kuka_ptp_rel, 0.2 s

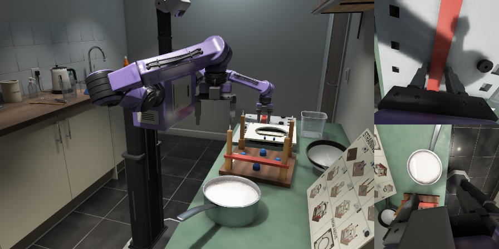R joints 154 72 50 113 66 131 -117, 410 -345 303, 0 0 -100, -96 -29 0, 94. L joints 137 90 29 101 -66 -91 -44, 422 502 34, 0 0 -100, 99 14 0, 45. Torso joints 765. Base. Camera 684 -1131 578, -40 86 -32, 91 42 -2

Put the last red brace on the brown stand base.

R: PTP_REL {A1 0.03, A2 0.00, A3 0.02, A4 0.05, A5 0.00, A6 0.03, A7 0.03}
L: PTP_REL {A1 0.00, A2 0.07, A3 0.00, A4 -0.01, A5 -0.01, A6 -0.03, A7 -0.04}
L: GRIP(5.0)
